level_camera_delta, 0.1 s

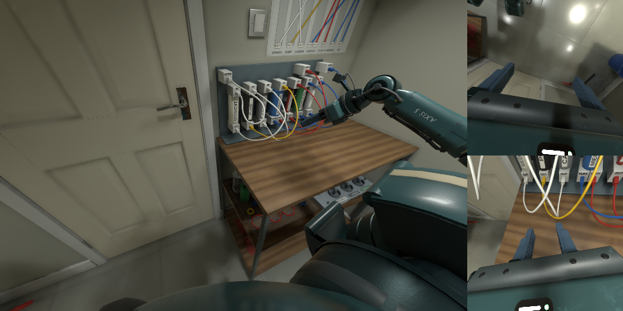R 271 252 528, -52 67 53, 72 1 70, 40. L -466 249 -72, 0 100 0, -83 0 -55, 110. Base. Head -34 38. Camera 458, 0 61 79, 100 0 0

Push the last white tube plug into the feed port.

done
